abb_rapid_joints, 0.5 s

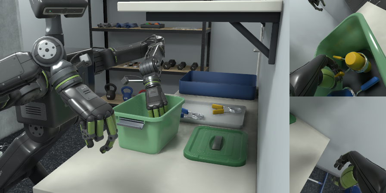R joints 129 88 -101 124 -98 85 -139, 393 -376 196, 0 0 -100, 100 -10 0, 24, tips 15 27 124, 23 66 126, 6 66 125, -10 40 66, -22 39 59. L joints 106 51 -107 133 72 -46 17, 380 83 71, 20 7 -98, -35 94 -1, 5, tips 15 -38 124, 23 -58 125, 6 -58 125, -10 -42 56, -22 -41 51. Torso joints 353. Base. Camera 711 -925 487, -34 90 -28, 94 35 0
T_ROB_R: MoveAbsJ [128.6,87.9,-100.9,123.9,-97.7,84.6,-138.8], vmax, fine, tool0;
T_ROB_R: g_MoveTo 24.3;
T_ROB_R: Set_thumb [14.8,27.1,124.3];
T_ROB_R: Set_index [23.3,66.3,125.7];
T_ROB_R: Set_middle [5.9,66.4,125.3];
T_ROB_R: Set_ring [-9.9,40.1,66.3];
T_ROB_R: Set_little [-21.7,39.1,59.4];
T_ROB_L: MoveAbsJ [106.0,51.2,-107.1,132.8,72.1,-45.9,16.7], vmax, fine, tool0;
T_ROB_L: g_MoveTo 5.2;
T_ROB_L: Set_thumb [14.6,-37.7,124.0];
T_ROB_L: Set_index [23.0,-57.7,125.4];
T_ROB_L: Set_middle [5.8,-58.2,124.6];
T_ROB_L: Set_ring [-10.1,-42.4,55.8];
T_ROB_L: Set_little [-22.0,-41.4,50.7];
Set_torso [353.3];
Set_base [0.0,0.0,0.0];

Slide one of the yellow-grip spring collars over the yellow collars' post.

T_ROB_R: g_MoveTo 25.0;
T_ROB_R: Set_thumb [14.6,26.9,124.3];
T_ROB_R: Set_index [23.3,66.5,125.7];
T_ROB_R: Set_middle [5.9,66.6,125.4];
T_ROB_R: Set_ring [-10.0,40.1,66.5];
T_ROB_R: Set_little [-21.5,39.1,59.3];
T_ROB_L: MoveAbsJ [100.1,50.4,-110.5,132.3,61.4,-43.1,20.7], vmax, fine, tool0;
T_ROB_L: g_MoveTo 0.0;
T_ROB_L: Set_thumb [18.5,-63.7,112.9];
T_ROB_L: Set_index [20.9,-44.2,119.9];
T_ROB_L: Set_middle [5.3,-46.3,118.8];
T_ROB_L: Set_ring [-10.3,-42.6,55.7];
T_ROB_L: Set_little [-21.3,-41.4,51.5];
Set_base [-0.2,0.3,0.0];
